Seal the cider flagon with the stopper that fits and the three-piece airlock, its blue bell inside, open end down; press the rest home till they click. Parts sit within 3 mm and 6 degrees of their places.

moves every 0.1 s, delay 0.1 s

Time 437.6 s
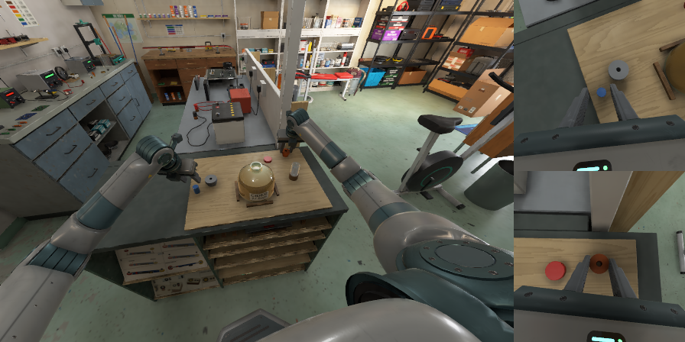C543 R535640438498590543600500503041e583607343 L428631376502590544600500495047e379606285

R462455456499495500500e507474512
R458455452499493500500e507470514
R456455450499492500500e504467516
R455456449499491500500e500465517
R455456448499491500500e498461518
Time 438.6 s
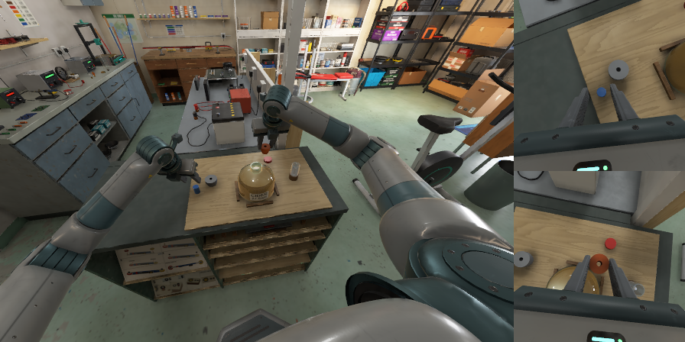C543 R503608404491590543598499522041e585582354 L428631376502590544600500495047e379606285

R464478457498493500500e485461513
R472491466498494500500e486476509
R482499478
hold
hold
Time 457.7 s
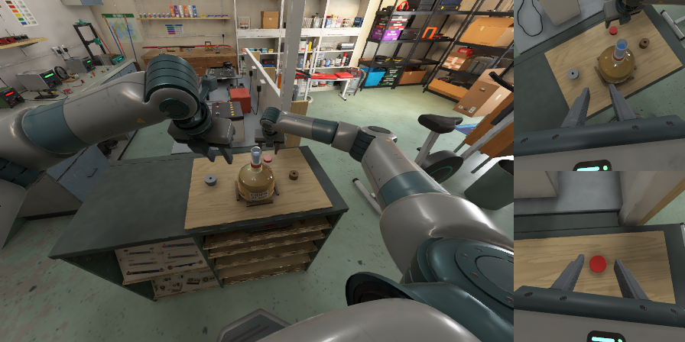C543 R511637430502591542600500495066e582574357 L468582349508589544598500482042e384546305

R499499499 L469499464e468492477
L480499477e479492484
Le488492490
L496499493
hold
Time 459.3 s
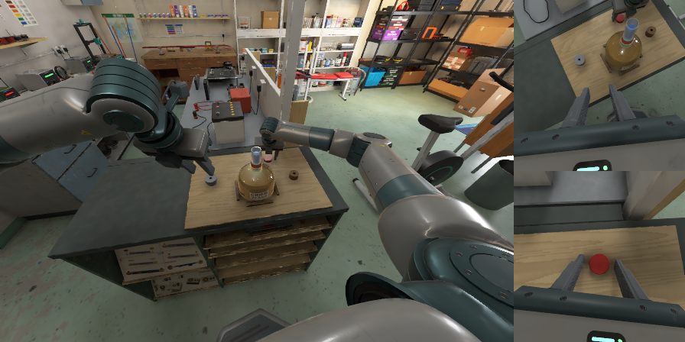C543 R511647431503591542600500495066e581579356 L458581338507590543599500484042e373542297

R500500498500500500460
R500499498500500500460
R500499499500500500460
R500498499500500500490
R500498499500500500490
R499498499500500500490
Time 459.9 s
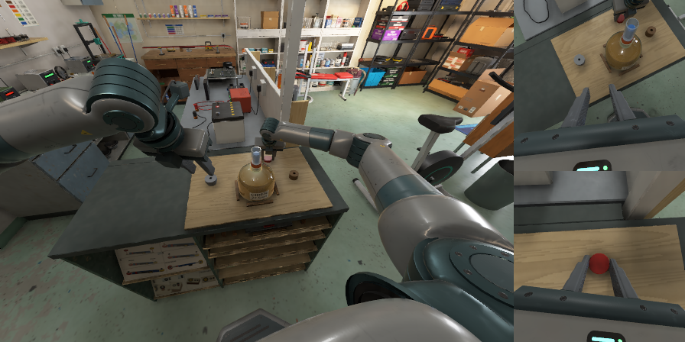C543 R511647431502591542600500495044e581579356 L458581338507590543599500484042e373542297

hold
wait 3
R499486497500498500500
R498471495500497500500
R496452491500495500500
R494439486500493500500
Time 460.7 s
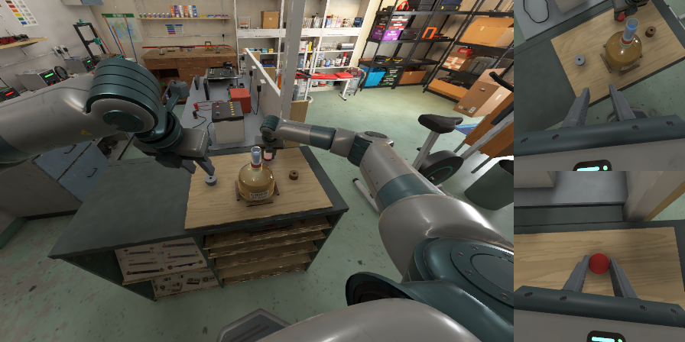C543 R511643430502591542600500496044e582578356 L458581338507590543599500484042e373542297

R491432478500492500500e509469503
R488431471500491500500e508468503
R485433463499491500500
R483436458499491500500
R481439454499491499500
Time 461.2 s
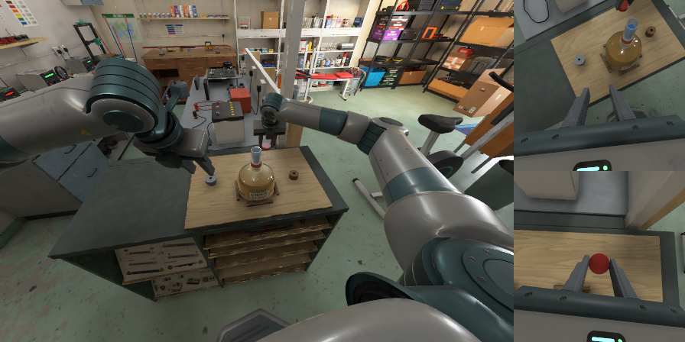C543 R507619421497590543600500507044e586567357 L458581338507590543599500484042e373542297

R480442451500491499500
R479443449500491499500
R479445447499491500500
R478447447499491500500
R479452449499491500500
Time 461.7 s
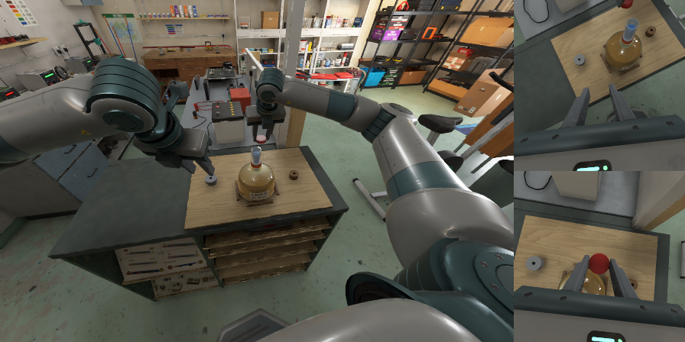C543 R499597404492590542598500519044e585558358 L458581338507590543599500484042e373542297

R482467455499492500500
R486482464
R490494476499496500500
hold
R497499494500499500500
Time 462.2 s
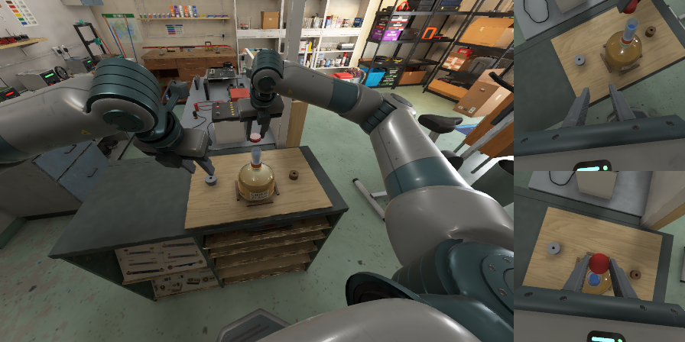C543 R494588390488591541596500527044e582552359 L458581338507590543599500484042e373542298

R499499497
hold
hold
R502499488e503497499
R504500478
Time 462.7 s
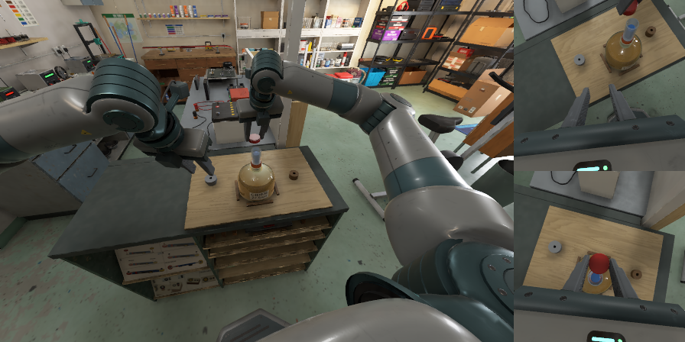C543 R493588389488591541596500527044e582552359 L458581338507590543599500484042e373542298

R505502473
R505505474
R503509482
R501513489
R500515494
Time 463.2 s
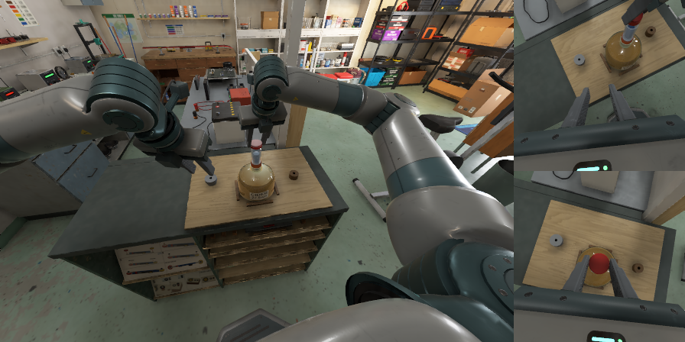C543 R495589381488590541596500527044e584552359 L458581338507590543599500484042e373542298

R500516497
R500515498
R500514499
hold
hold
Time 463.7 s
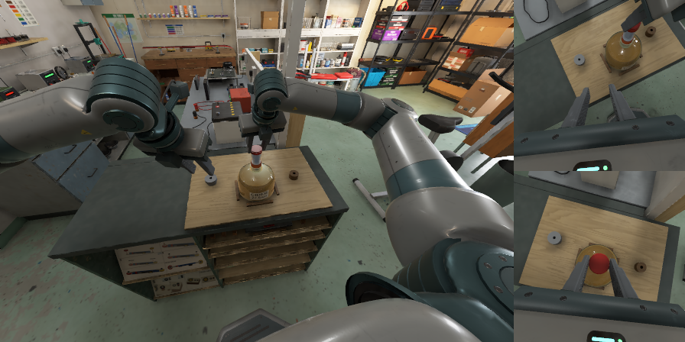C543 R495595381488590541596500527044e584555359 L458581338507590543599500484042e373543298

hold
R499506500499500499500
hold
hold
R500503499
R500501499499500500519
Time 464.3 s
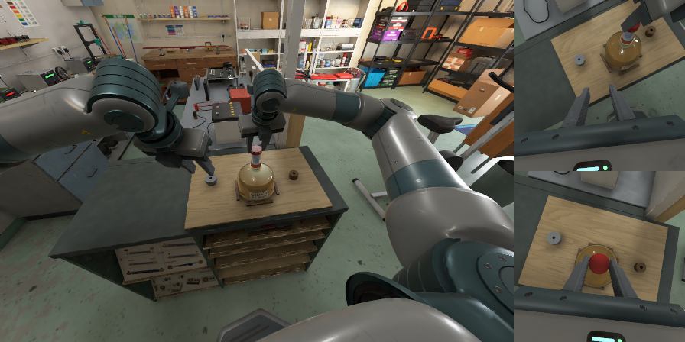C543 R495595381488590541596500527044e584555359 L458581339507590543599500484042e373543298

R500500498
hold
R500496498
R500495497
R500489498
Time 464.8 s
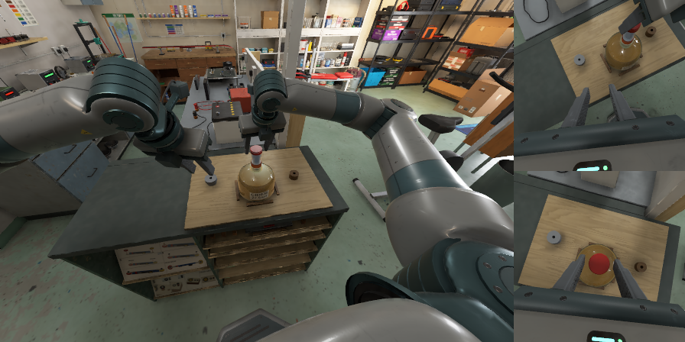C543 R495595380488591540596500527063e584555358 L458581338507590543599500484042e373542297

R500481497
R502470489e499474500
R505463478e502463498
R509460467e507450494
R511462459e508454493
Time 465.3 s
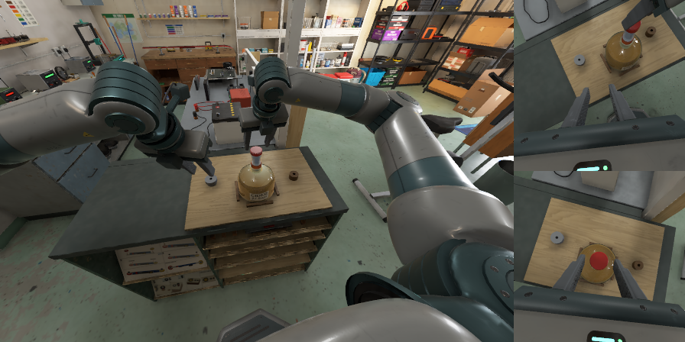C543 R496588377488591541596500527063e584550358 L458582338507590543599500484042e373543297

R511468461e506462493
R509476467e504470494
R506485479e503481496
R503492488
hold
